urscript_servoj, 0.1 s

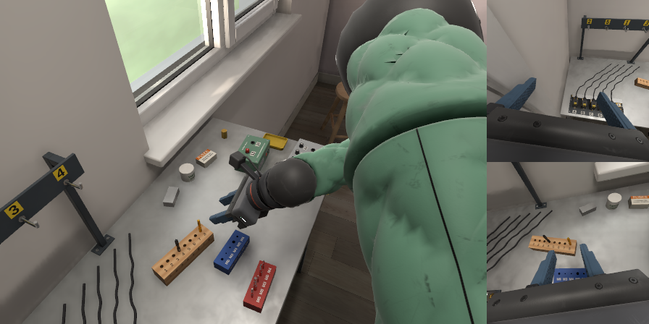R joints 95 -5 -83 95 -121 68 55, 656 452 155, 46 55 -70, 77 -64 0, 44. L joints 134 4 45 136 87 91 -118, 108 690 416, 46 67 -58, 70 -68 -22, 110. Torso joints 445. Camera 236 538 711, 68 -23 -69, -33 -94 -1
servoj([1.6666, -0.0835, -1.4486, 1.6527, -2.1070, 1.1786, 0.9657]) # right
rq_move(154) # right
servoj([2.3440, 0.0645, 0.7782, 2.3652, 1.5146, 1.5892, -2.0578]) # left
rq_move(0) # left
set_torso([0.445])

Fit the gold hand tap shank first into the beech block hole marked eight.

halt
